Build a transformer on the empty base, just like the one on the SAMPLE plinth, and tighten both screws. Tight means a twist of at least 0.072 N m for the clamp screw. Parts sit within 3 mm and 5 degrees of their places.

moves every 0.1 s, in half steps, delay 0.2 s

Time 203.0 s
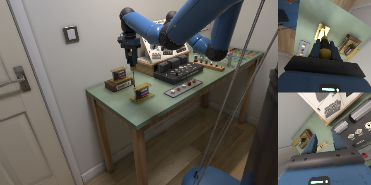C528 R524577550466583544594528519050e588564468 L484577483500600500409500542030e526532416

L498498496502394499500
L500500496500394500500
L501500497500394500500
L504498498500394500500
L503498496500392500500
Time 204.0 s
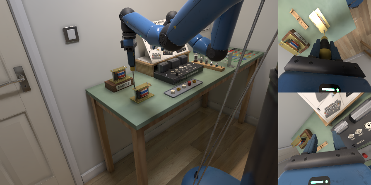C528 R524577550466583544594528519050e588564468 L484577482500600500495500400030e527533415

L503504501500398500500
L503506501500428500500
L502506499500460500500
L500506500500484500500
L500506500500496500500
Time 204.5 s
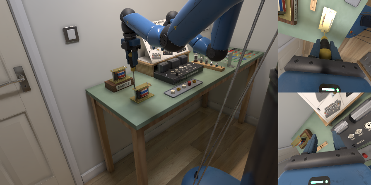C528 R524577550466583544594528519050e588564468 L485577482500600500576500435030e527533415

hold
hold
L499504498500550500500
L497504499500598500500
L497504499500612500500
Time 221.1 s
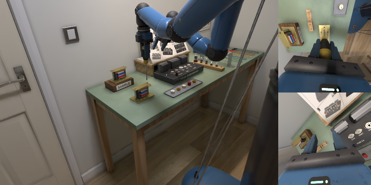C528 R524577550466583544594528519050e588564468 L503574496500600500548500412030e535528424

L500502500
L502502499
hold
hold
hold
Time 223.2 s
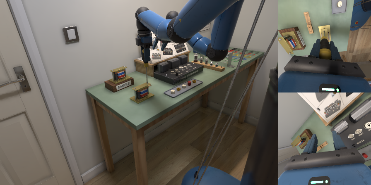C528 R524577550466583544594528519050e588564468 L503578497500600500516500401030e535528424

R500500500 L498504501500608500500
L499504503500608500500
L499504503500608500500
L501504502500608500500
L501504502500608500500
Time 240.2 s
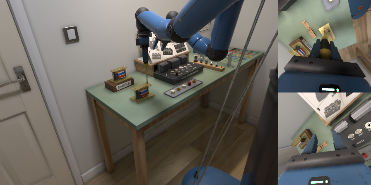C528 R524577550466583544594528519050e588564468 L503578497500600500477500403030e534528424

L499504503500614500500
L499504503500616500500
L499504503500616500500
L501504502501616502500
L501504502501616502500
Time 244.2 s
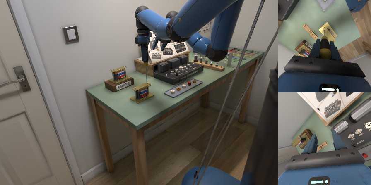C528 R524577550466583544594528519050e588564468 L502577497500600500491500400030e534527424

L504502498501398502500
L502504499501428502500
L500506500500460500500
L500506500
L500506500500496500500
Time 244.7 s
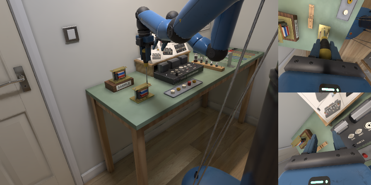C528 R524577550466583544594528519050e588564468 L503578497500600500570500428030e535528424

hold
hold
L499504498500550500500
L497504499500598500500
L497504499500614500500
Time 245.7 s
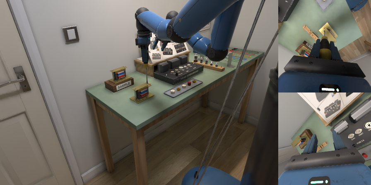C528 R524577550466583544594528519050e588564468 L503578497500600500467500406030e534528424

L499504503500616500500
L501504502501616502500
L501504502501616502500
L501504502501616502500
L501504502500616500500
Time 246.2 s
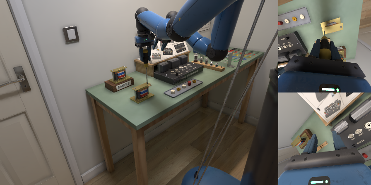C528 R524577550466583544594528519050e588564468 L503578497500600500400500497030e534527424

L501504502500616500500
L501504502500616500500
L503504501501616502500
L502504499503616501500
L502504499502616499500
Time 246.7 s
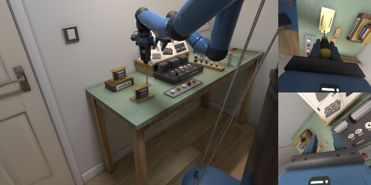C528 R524577550466583544594528519050e588564468 L503579498500600499443501582030e534526425

L502504499500616500500
L502504499500616500500
L502504499500616500500
L501504497500606500500
L501500497502558499500
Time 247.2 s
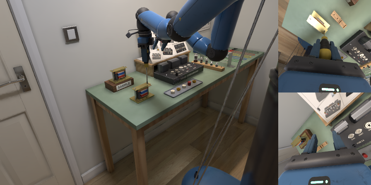C528 R524577550466583544594528519050e588564468 L503579497500600499556501583030e535527425

L502496499502508499500
L501492502500482500500
L501490502500466500500
L500492500500436500500
L500494500500408500500
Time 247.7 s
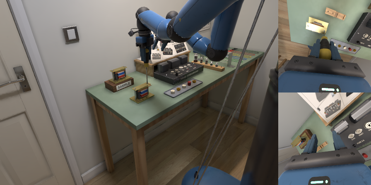C528 R524578550466583544594528519050e588564468 L503578497500600500568500574030e535528424

L498496501500396500500
L498498501500394500500
L498500501500394500500
L498500501500394500500
L498498501500394500500
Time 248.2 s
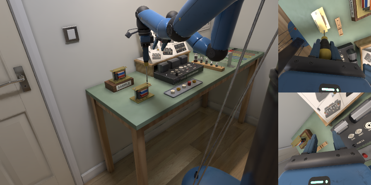C528 R524577550466583544594528519050e588564468 L503577498500600500484500599030e535527425

L500498500500394500500
L499500498500394500500
L499500498500394500500
L499498498500392500500
L499498498500392500500
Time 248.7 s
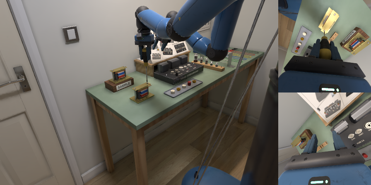C528 R524577550466583544594528519050e588564468 L503577498500600500407500537030e534527425

L498500496500394500500
L498500496500394500500
L501498497500394500500
L501498497500394500500
L501500497500392500500
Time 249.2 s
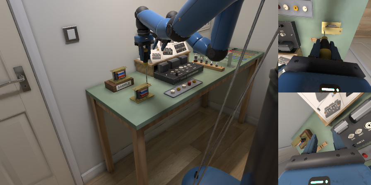C528 R524578550466583544594528519050e588564468 L502577497500600500420500440030e534527424

L501500497500392500500
L502498499502394499500
L504498498502394499500
L504500498500394500500
L502502499500400500500
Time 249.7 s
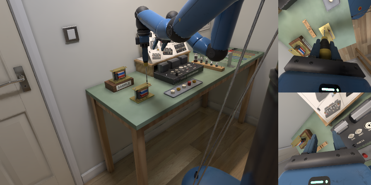C528 R524578550466583544594528519050e588564468 L502577497500600500511500401030e534528424

L502504499500428500500
L502506499500460500500
L501508502500482500500
L500508500
hold
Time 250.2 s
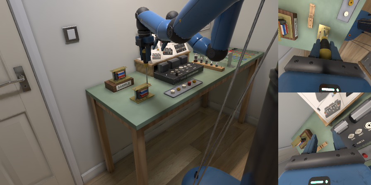C528 R524577550466583544594528519050e588564468 L503579497500600500571500430030e535528424

hold
hold
L500504500500550500500
L498504501500598500500
L498504501500612500500
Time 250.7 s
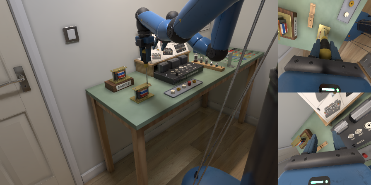C528 R524577550466583544594528519050e588564468 L503579497500600500568500426030e535528424

L498504501500614500500
L498504501500616500500
L498504501500616500500
L498504501500616500500
L498504501500616500500
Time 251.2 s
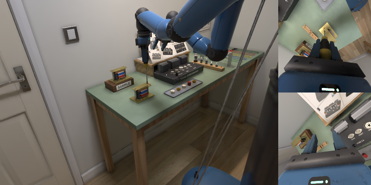C528 R524577550466583544594528519050e588564468 L503579497500600500468500405030e534528424

L499504503501614502500
L499504503501610502500
L499504503500590500500
L498504501500570500500
L500504500501560502500
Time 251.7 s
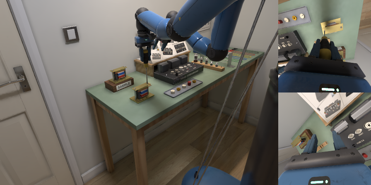C528 R524577550466583544594528519050e588564468 L502579497500600500402500481030e534527425

L500504500501558502500
L500504500501558502500
L500504500501558502500
L501504502501558502500
L499504503500556500500
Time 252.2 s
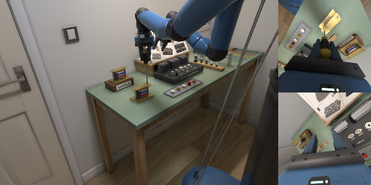C528 R524577550466583544594528519050e588564468 L503579498500600500408500539030e534527425

L498504501500536500500
hold
L500504500
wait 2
L500502500503494501500
L500502500503482501500
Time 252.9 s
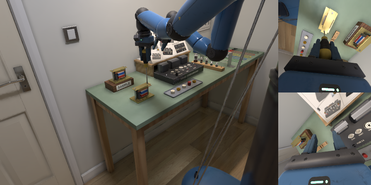C528 R524577550466583544594528519050e588564468 L503579498500600499420500560030e534526425

L498498501500486500500
L499494503500496500500
L500488500
L500486500
L502492499
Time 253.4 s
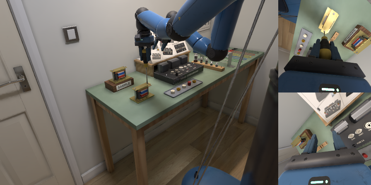C528 R524578550466583544594528519050e588564468 L502578498500600500415500553030e534527425

hold
hold
hold
R491498480493500508500 L500488500
R482496455484502517500 L499478498501498502500
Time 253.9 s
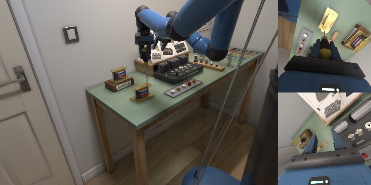C528 R524577550466583544594528519050e588564468 L503576498500600500415500553030e534527425

R474492427475504525500 L499470489505488502500
R466490403465504532500 L498470476511478503500
R459488390460504535500 L498482462516466505500
R460486388455504534500 L496498454521456505500
R461486385449504528500 L495506453524454503500
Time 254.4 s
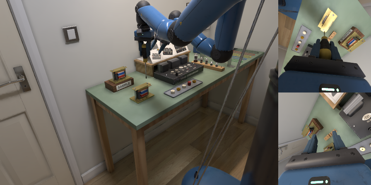C528 R517576532449582526586551507050e592565463 L502570495497600506410495542030e535531422

R461488385446502522500 L494508455526454502500
R462488388446500518500 L492508461525456500500
R464488395446500513500 L491506466526456497500
R465496414456498510500 L487506473528456496500
R468506440470498507500 L483506477529456495500
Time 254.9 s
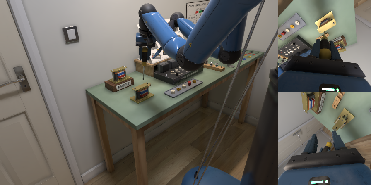C528 R506572498431571487572564472050e599565456 L500572482487595529401489493030e541550400

R474514464483498502500 L481504481530458493500
R477516483 L479504486531460490500
R483514493 L474504494530460488500
R490510499 L472504499532462487500
R497506499 L473504501534464486500
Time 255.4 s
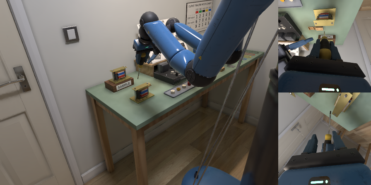C528 R499575489430567476570561464050e599565457 L494573477478585548412505452030e545557387

L475506500531464486500
L477512499529468487500
R500498500 L479518500526476488500
L488524499514486492500
L496524500505496497500
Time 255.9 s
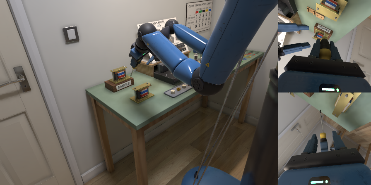C528 R498576489430567476570561464050e599565457 L488576477472573562431530434030e547560380

R500500500 L500522500
L500514500
L502506499
hold
hold
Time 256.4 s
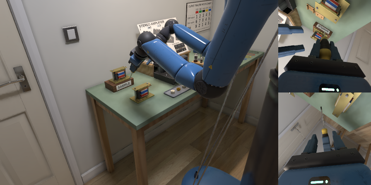C528 R498576489430567476570561464050e599565457 L487581477471571564435534433030e549561377

hold
R492508498
R483516493
R474524489
R468530488498502501500
R467534489
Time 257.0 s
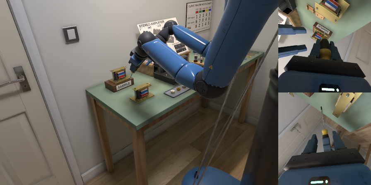C528 R496579488430567476570561464050e598565458 L487581477471571564435534433030e549561377

R467530489500500500500
R471526488
R475524491
R481518494 L500500500
R488512495
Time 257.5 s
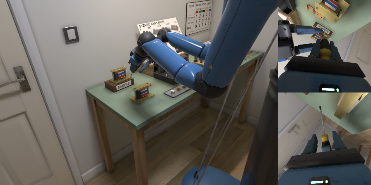C528 R487587484430567476570561463050e595565460 L487581477471571564435534433030e549561377

hold
R500500500
R500500500500500500460
R500500500500500500460
R500500500500500500460
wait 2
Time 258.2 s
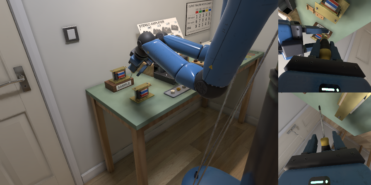C528 R484589484429567476570561463050e595565460 L487582477471571564435534433030e549561377

R502498499500500500464
hold
R502500499
hold
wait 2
L498498501501498502500
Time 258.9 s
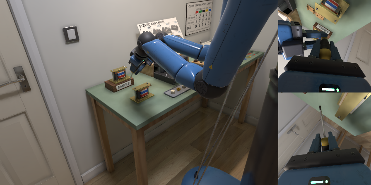C528 R484589484429567476570561463026e595565460 L487582477472571564434534433030e549561377

hold
hold
L500498500500498500516
hold
L498498501
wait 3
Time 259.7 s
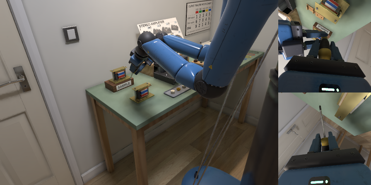C528 R484590484430567476570561463026e595565460 L487581477471571564435534432046e549561377

hold
hold
L505488488
L512474475
L518458461
L522446452
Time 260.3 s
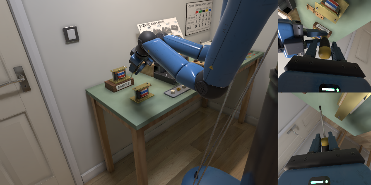C528 R484590484429567476570561463026e595565460 L488580476471571564435534432046e549561377

L524440444
R501500502502500499500 L520444437500498500500
R502506520509498500500 L498472421496490497500
R502516542520494498500 L473502403492480498500
R501526570532492496500 L461518394490474499500
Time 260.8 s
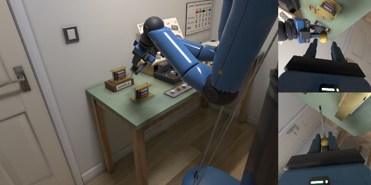C528 R484590485430567477571562466026e594565460 L492566458469572562438534430046e554564368

R504532591542488493500 L458522393489472497500
R506534599546486493500 L458524393489472497500
R505536602547486490500 L458522393488472499500
R505536602545486487500 L458522393487472498500
R505536602544484485500 L460522397487472498500
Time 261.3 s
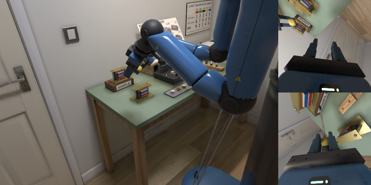C528 R485598507435575494576565495026e589565464 L482570431458577548456529415046e560565360

R507536601542482482500 L464522404488474499500
R508536603540482478500 L470520414490476499500
R509536600539482475500 L474514430493480499500
R509534600537482471500 L479512445493484499500
R509534600534480470500 L485510460494488501500
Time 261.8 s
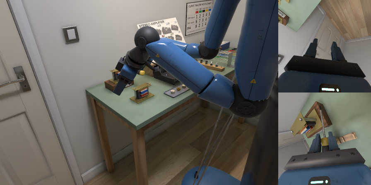C528 R487610538449584518583543535026e577562475 L472576404450582528479520404046e566565356

R509534600531480469500 L490506473496492500500
R510538595529482469500 L495502487
R509540584525484471500
R504544554516490480500
R501546522509496491500
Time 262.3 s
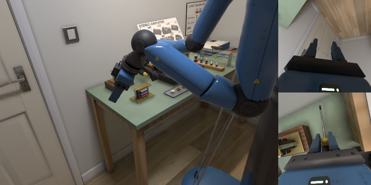C528 R489620562468588534582509556026e567556486 L470577397448583523485517403046e566565356

R500540504503498496500
R502528499
R502518499
R500510500
R500504500
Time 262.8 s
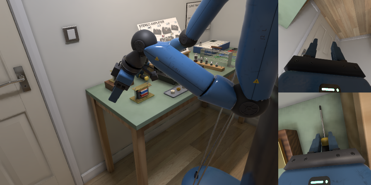C528 R489631567473589537581500559026e560551494 L470577397448583522485517403046e566565356

R499502498
hold
hold
R500500500
hold
R500500500500500500522
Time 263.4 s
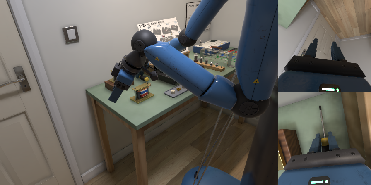C528 R489632567473589537581500559026e559550494 L470577397448583522485517403046e566565356

hold
hold
hold
hold
hold
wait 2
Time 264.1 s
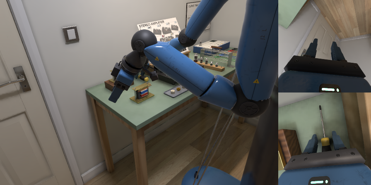C528 R489632567473589537581500559048e559550494 L470577398448583522485517403046e566565356

R502484499
R502466499
R502446495499502503500
R500430484499504507500
R499422455497510515500
R499422428492514523500
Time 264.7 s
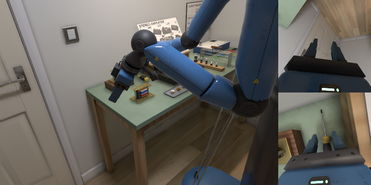C528 R489620565471588537581502558048e564554489 L470578398448583522485517403046e566565356

R500430420491516525500
R498438428492514523500
R498448442492512518500
R499460455492510515500
R499472469494506510500
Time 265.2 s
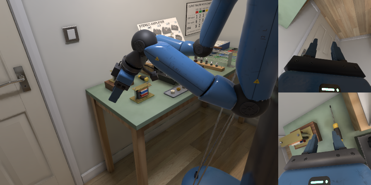C528 R489603548459584536586521547048e574561477 L470577397448583522485517403046e566565356

R499480478497504506500 L500500500
R500490487497502504500
hold
hold
hold
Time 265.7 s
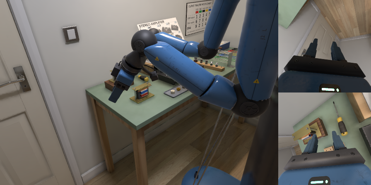C528 R489597541455582535586529542048e578562473 L470578397448583522485517403046e566565356

hold
R500498500
R500498500
hold
hold
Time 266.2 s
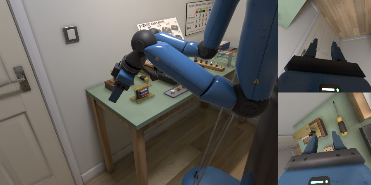C528 R489597541455582535586529542048e578562473 L470578397448583522485517403046e566565356

hold
hold
hold
hold
hold
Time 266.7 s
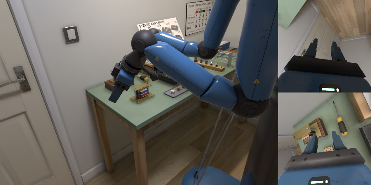C528 R489597541455582535586529542048e578562473 L470578397448583522485517403046e566565356

done
